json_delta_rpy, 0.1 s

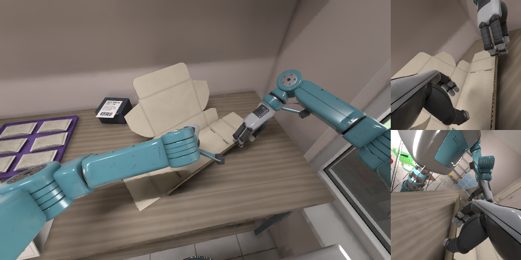R 463 -263 106, -5 14 -99, -29 95 14, 41, tips 15 19 124, 21 75 126, 4 75 126. L 468 -72 112, 14 -3 -99, -96 24 -14, 48, tips 15 -16 124, 21 -79 125, 4 -79 125. Base. Head -11 48. Camera 147 -16 556, 66 -13 -74, -20 -98 0

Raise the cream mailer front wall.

{"left": {"position": {"x": -5.4, "y": -2.4, "z": 0.8}, "rotation": {"roll": 0.0, "pitch": -0.4, "yaw": 4.2}, "grip": 0.52}}
